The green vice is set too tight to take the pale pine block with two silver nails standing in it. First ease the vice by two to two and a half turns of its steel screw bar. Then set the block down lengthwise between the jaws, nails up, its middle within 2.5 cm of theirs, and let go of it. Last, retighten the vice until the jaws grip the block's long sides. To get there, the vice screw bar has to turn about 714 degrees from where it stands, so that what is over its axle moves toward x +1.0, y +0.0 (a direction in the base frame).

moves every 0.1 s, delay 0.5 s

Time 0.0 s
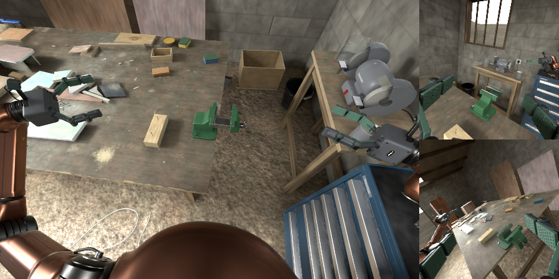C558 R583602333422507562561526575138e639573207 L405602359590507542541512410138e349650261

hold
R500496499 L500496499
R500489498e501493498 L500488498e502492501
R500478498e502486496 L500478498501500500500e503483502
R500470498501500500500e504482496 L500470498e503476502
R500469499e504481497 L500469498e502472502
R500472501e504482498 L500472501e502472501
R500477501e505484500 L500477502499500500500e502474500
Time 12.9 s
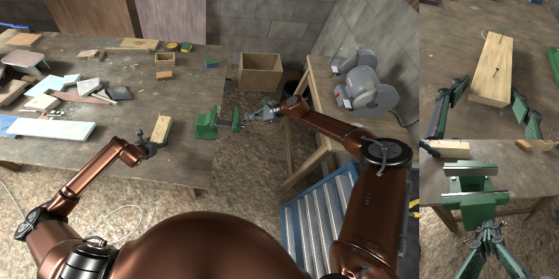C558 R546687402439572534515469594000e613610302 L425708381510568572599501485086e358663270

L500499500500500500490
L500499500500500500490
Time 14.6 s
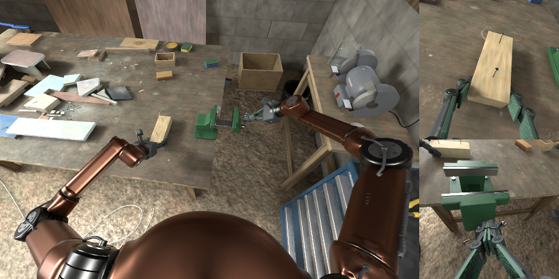C558 R546687402439572534515469594000e613610302 L425708381511568572599500485070e358663270

L520482516502500500500
hold
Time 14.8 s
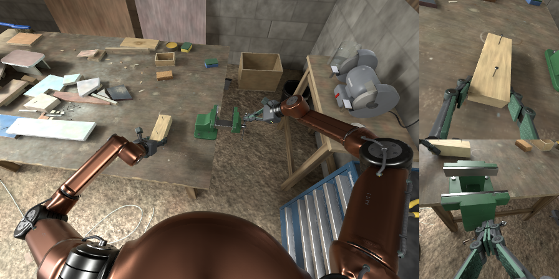C558 R546687402439572534515469594000e613610302 L427703382511569572599500485070e358662271

hold
hold
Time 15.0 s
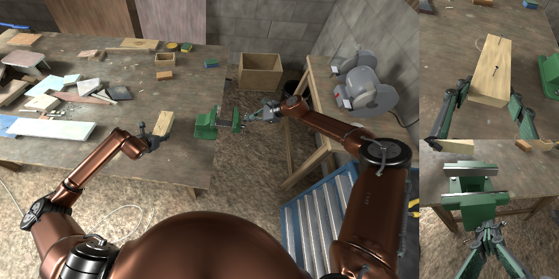C558 R546688403439572534515469594000e613610302 L431698386511569572599500485070e360661277

L506496499
L513493498
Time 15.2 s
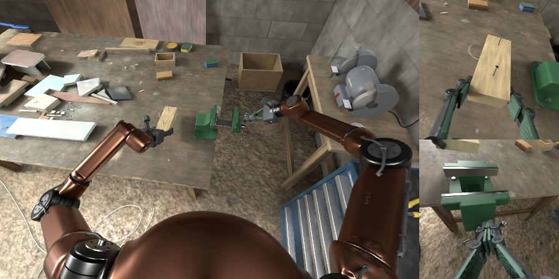C558 R546688402439572534515469594000e613610302 L436693390511569572599500485070e364662284

L523488496
L531483494
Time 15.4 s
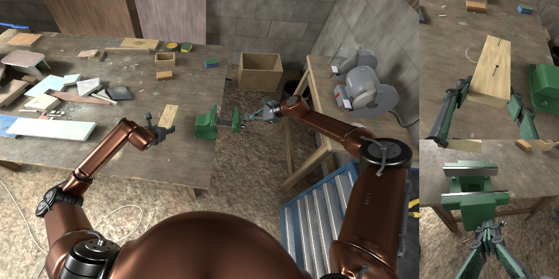C558 R546688402439572534515469594000e613610302 L438692391510569572599500486070e366662287

L541478493
L549472492502500500500
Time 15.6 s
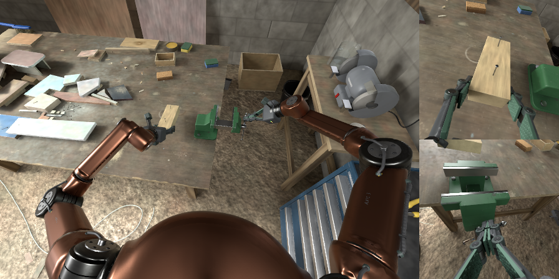C558 R546688403439572534515469594000e613610302 L438692391511568572599500485070e366662287

L555468491504500500500
L559467490505501499500
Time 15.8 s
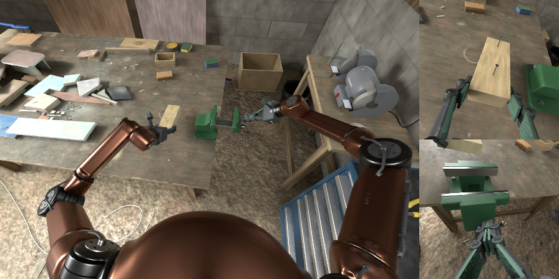C558 R546688402439572534515469594000e613610302 L440691391511568572599500485070e367663288

L561469490506501499500
L562472490506500499500
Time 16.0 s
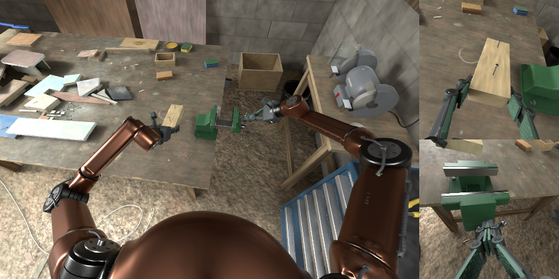C558 R546688403439572534515469594000e613610302 L446688390510568572599500486070e370663291

L564477489505500499500e544487540
L565482489504501499500e541471544
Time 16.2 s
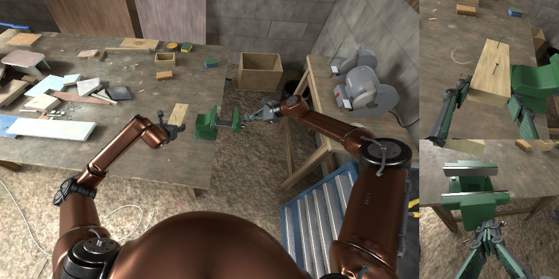C558 R546688402439572534515469594000e613610302 L455684389510568573599500486070e375664296

L563487490e538459545
L561492490e540457541
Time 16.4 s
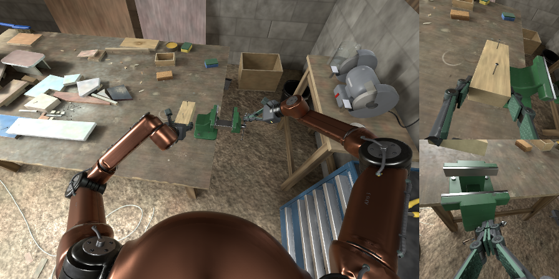C558 R546688403439572534515469594000e613610302 L465678387510566575599501486070e382665302

L556496490e541459535
L549499491e539463528
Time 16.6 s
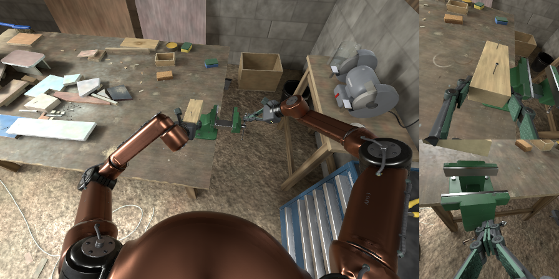C558 R546688402439572534515469594000e613610302 L476673385510563577599501486070e390666308

L538500493e532470520
L528500495e524475515
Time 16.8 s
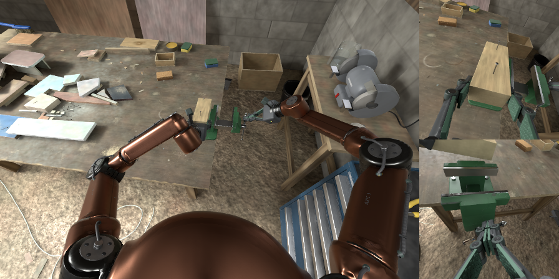C558 R546687402439572534515469594000e613610302 L487670383510561578599501486070e398661316

L516500496e514484508
hold
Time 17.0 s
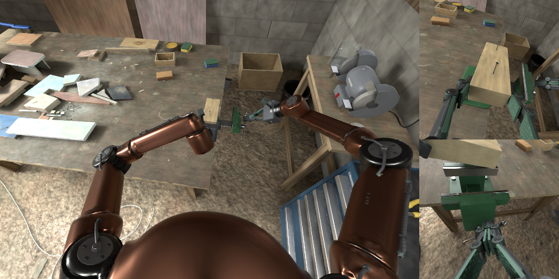C558 R546687402439572534515469594000e613610302 L498669382511561578599501486070e405654323

hold
L499499500501500500500
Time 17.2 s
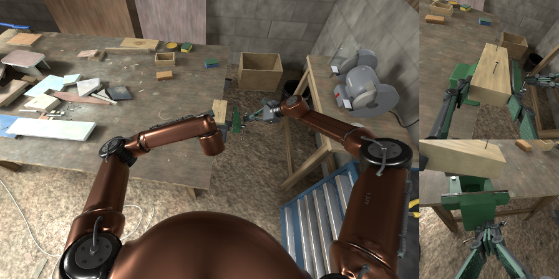C558 R546688402439572534515469594000e613610302 L507669380511561578599501486070e412647329

hold
L500500500
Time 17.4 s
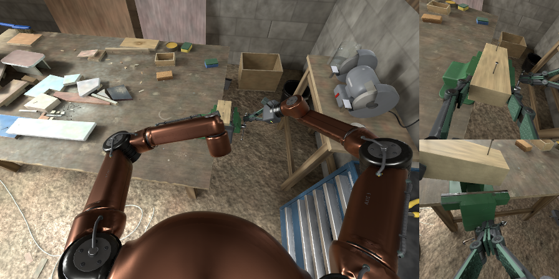C558 R546688402439572534515469594000e613610302 L511669379511561578599501486070e417643332

L499506499e499496501
L499513499e497492502
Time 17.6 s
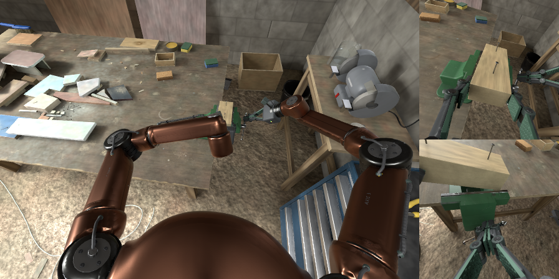C558 R546688402439572534515469594000e613610302 L512670379511562578599500485070e418641333

L498522500e496496501
L499526500
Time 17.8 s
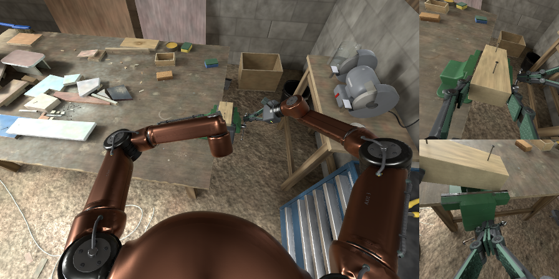C558 R546688402439572534515469594000e613610302 L512670379511561578599500485070e418641333

L499528499
L500525499
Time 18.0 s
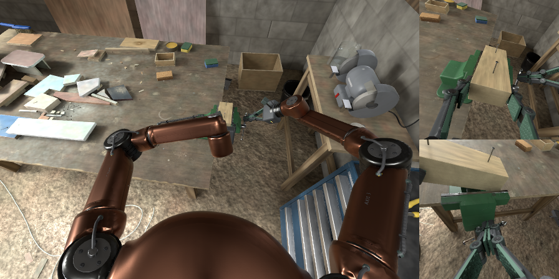C558 R546688402439572534515469594000e613610302 L512670379511561578599501485070e418641333

L500521499
L500518499
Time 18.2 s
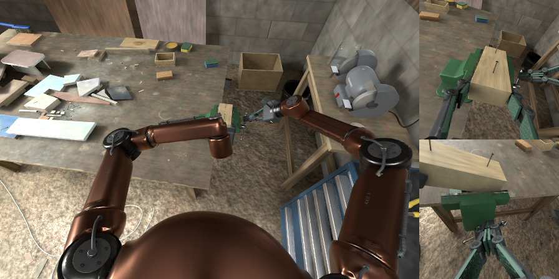C558 R546688402439572534515469594000e613610302 L512673379511561578599501485070e418640333

L500518499500500500500e500505498
L500519500e500500500
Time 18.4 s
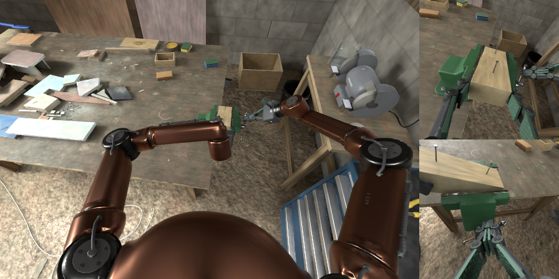C558 R546687402439572534515469594000e613610302 L512678379511561578599501486070e417640333

L500516505e501495502
L500513509e502493503
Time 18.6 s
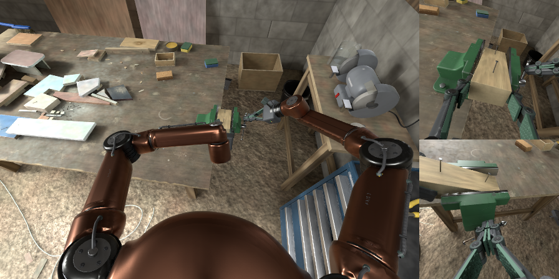C558 R546687402439572534515469594000e613610302 L512682379511561578599501485070e417642332

L501510511498500500500e502494502
L501506512
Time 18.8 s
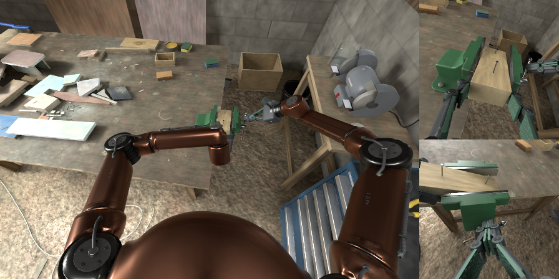C558 R546687402439572534515469594000e613610302 L512685379511560579599500485069e417644331

L501503508
hold
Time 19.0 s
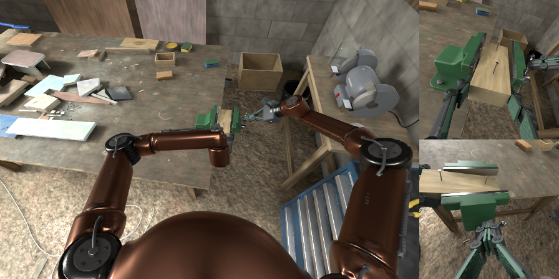C558 R546687402439572534515469594000e613610302 L512689379511560579599500485069e417645331

hold
hold
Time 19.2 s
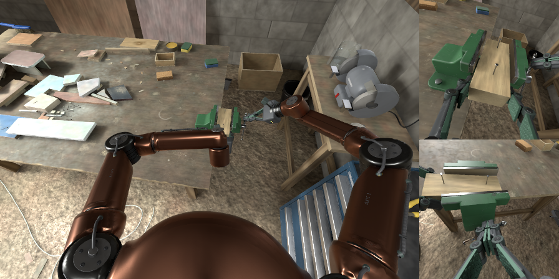C558 R546687402439572534515469594000e613610302 L512691381511560579599501485070e417644332

L500501501499500500516
hold
